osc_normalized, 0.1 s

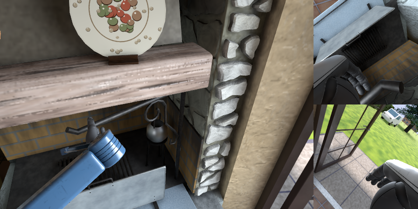R 795 32 1434, 0 0 -100, 100 0 0, 136, tips 21 -15 175, 30 148 177, 6 149 178, -18 150 173, -40 147 146. L 407 834 1266, -8 100 6, 0 -6 100, 40, tips 22 -35 176, 30 -95 178, 6 -96 178, -18 -96 173, -39 -99 155. Camera 442 124 1834, 26 78 -57, 95 -32 0

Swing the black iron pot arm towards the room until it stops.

[0.000, 0.000, 0.000, 0.000, 0.000, 0.000, -1.00, 0.000, 0.000, 0.000, 0.000, 0.000, 0.000, 0.000, 0.000, 0.000, 0.000, 0.000, 0.000, 0.000, 0.000, 0.000, -0.008, 0.029, 0.001, 0.000, 0.000, 0.000, 0.52, 0.000, -0.006, 0.000, 0.000, 0.008, 0.000, 0.000, 0.010, 0.000, 0.000, 0.008, 0.000, 0.000, 0.008, 0.000]
